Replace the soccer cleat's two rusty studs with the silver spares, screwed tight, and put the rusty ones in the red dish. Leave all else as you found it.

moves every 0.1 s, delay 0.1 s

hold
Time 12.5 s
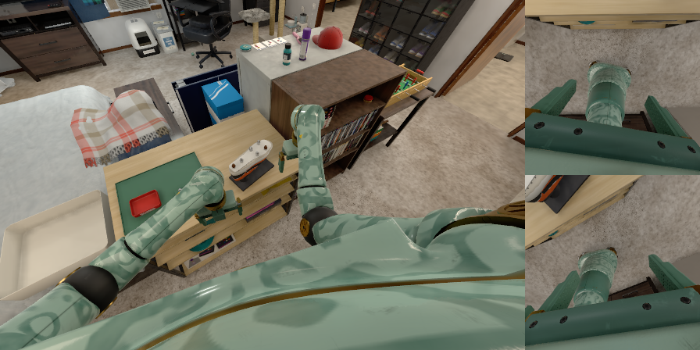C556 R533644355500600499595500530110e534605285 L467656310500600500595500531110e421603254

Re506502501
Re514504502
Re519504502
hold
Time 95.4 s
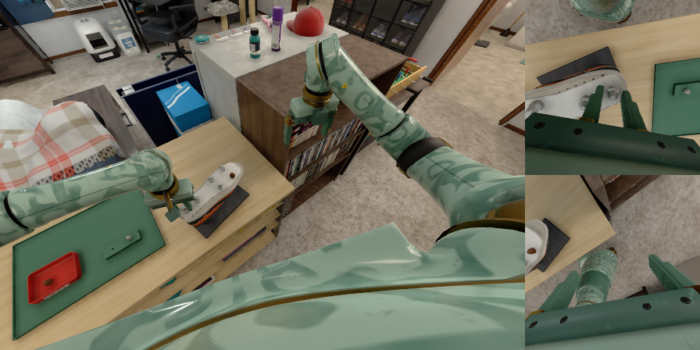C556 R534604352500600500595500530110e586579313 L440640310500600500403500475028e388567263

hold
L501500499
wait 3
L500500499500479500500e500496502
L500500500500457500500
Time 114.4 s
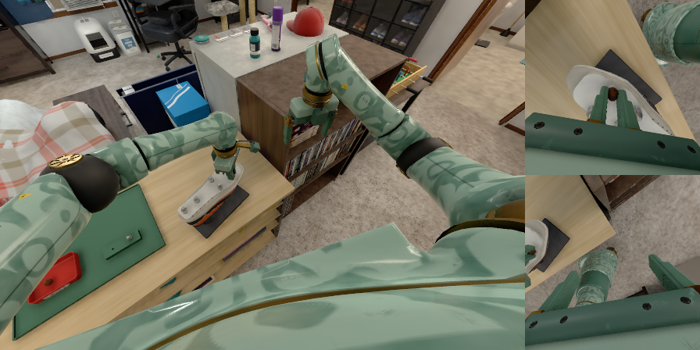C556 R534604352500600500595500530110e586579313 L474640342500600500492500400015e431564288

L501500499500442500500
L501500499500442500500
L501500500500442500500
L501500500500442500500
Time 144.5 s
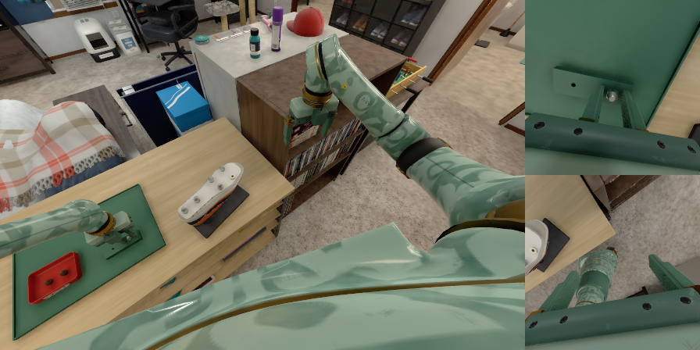C556 R534604352500600500595500530110e586579313 L382674298500600500580500560028e378566248

hold
hold
hold
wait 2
L500491500
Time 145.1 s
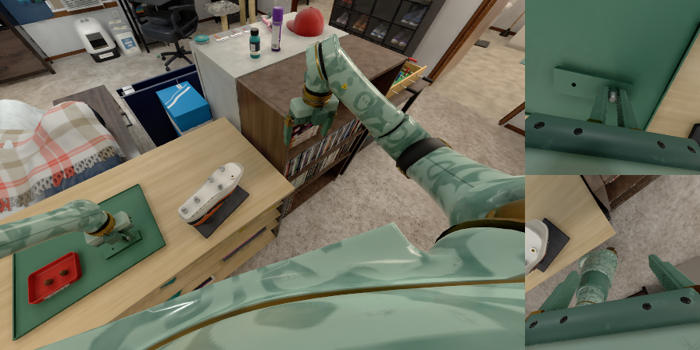C556 R534604352500600500595500530110e586579313 L382674298500600500580500560015e378566248

L501482500500499500500
L507472503500495500500
L516465507500491500500e492477501
L527462513500489500500
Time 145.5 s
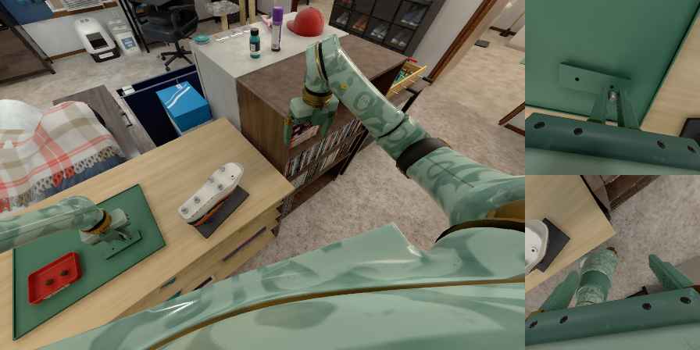C556 R534604352500600500595500530110e586579313 L383667298500600500578499562015e375562247

L535464517499489500500
L541468520499489500500
L543471521499489500500
L544472521500489499500
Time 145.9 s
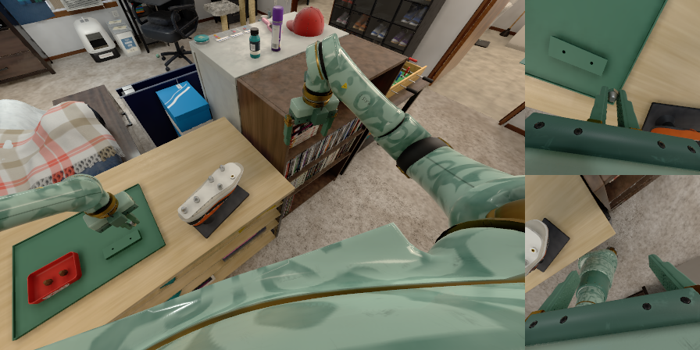C556 R534604352500600500595500530110e586579313 L396652305500600500567500574015e375554251

L545472521500489499500
L545473521500489500500
L545474521500489500500e521485531
L545476521500489500500
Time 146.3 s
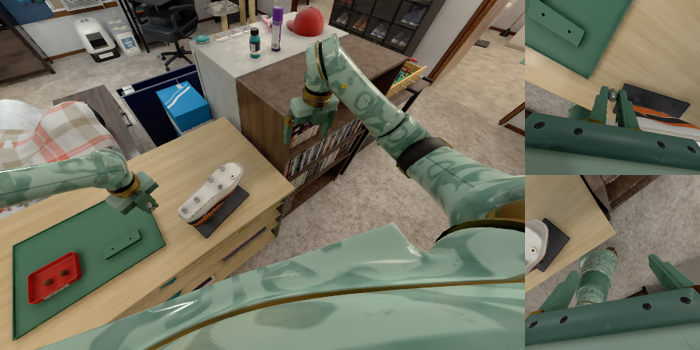C556 R534604352500600500595500530110e586579313 L415641314500600500554500584015e381549262

L546478522500489500500
L547482523500489500500
L548486523500489500500
L550491523501489500500
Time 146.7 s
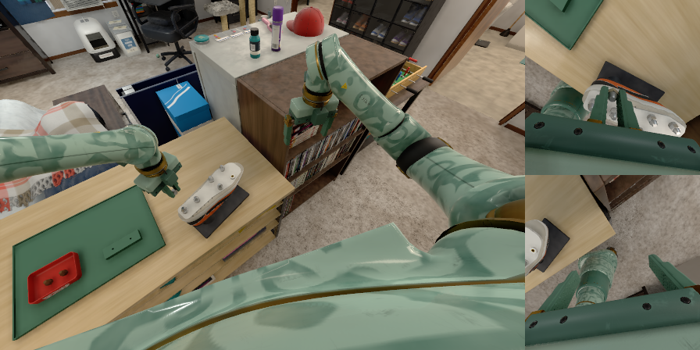C556 R534604352500600500595500530110e586579313 L434632323500600500540500592015e392544275

L550494524501489500500
L550498524501489499500
L549501523501489499500
L545503521501489500500
